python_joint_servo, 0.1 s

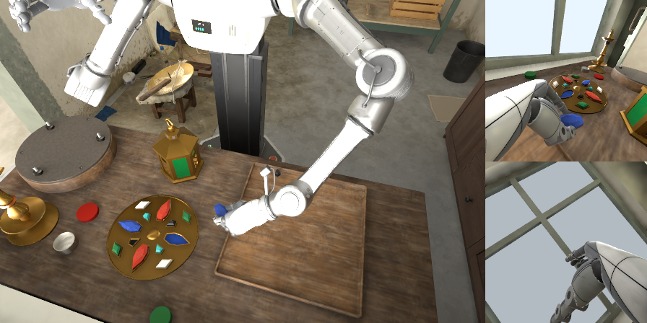R joints 55 21 -28 138 -10 -98 113, 594 -76 590, 73 67 -13, 67 -69 28, 104, tips 9 -10 133, 25 112 135, 7 113 135, -11 113 131. L joints 68 59 -112 86 18 26 107, 613 171 64, -36 -59 -72, -86 51 2, 14, tips 15 -30 134, 17 -71 135, 7 -48 68, -11 -45 61. Torso joints 717. Base. Camera 995 356 806, -60 -19 -77, -28 96 -2
right.servo_j([0.968, 0.372, -0.484, 2.410, -0.169, -1.705, 1.964])
right.gripper.move(0.104)
right.move_thumb(0.009, -0.010, 0.133)
right.move_index(0.025, 0.112, 0.135)
right.move_middle(0.007, 0.113, 0.135)
right.move_ring(-0.011, 0.113, 0.131)
left.servo_j([1.183, 1.025, -1.951, 1.504, 0.318, 0.453, 1.875])
left.gripper.move(0.014)
left.move_thumb(0.015, -0.030, 0.134)
left.move_index(0.017, -0.071, 0.135)
left.move_middle(0.007, -0.048, 0.068)
left.move_ring(-0.011, -0.045, 0.061)
torso.move(0.717)
base.move(0.000, 0.000, 0.000)

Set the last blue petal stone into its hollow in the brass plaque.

left.servo_j([1.030, 0.986, -1.681, 1.612, 0.403, 0.066, 1.863])
left.gripper.move(0.000)
left.move_thumb(0.016, -0.044, 0.130)
left.move_index(0.019, -0.057, 0.131)
left.move_middle(0.007, -0.049, 0.068)
left.move_ring(-0.011, -0.047, 0.060)
